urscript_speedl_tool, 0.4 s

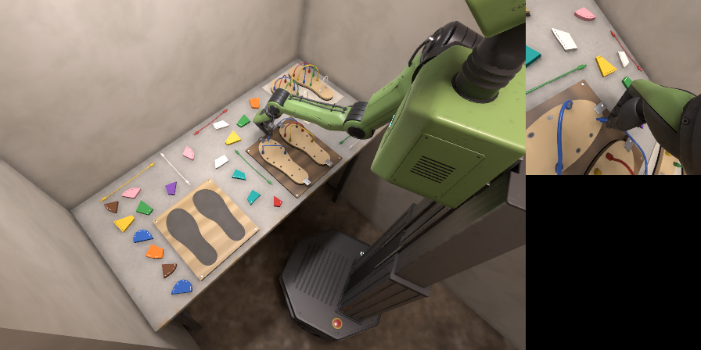R 33 1053 788, 31 95 -5, -82 29 50, 0, tips 15 39 126, 16 54 126, 7 43 69, -10 41 61. Base. Camera 1105, 1 87 49, 100 -1 0

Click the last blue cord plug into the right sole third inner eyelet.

speedl(in_tool([0.000, 0.000, 0.000, 0.00, 0.00, 0.00]), a=5)
rq_move(243)
set_thumb([-0.001, -0.038, 0.005])
set_index([-0.005, 0.036, 0.006])
set_middle([0.000, 0.000, 0.013])
set_ring([0.000, -0.003, 0.013])
set_base([0.000, 0.000, 0.000])
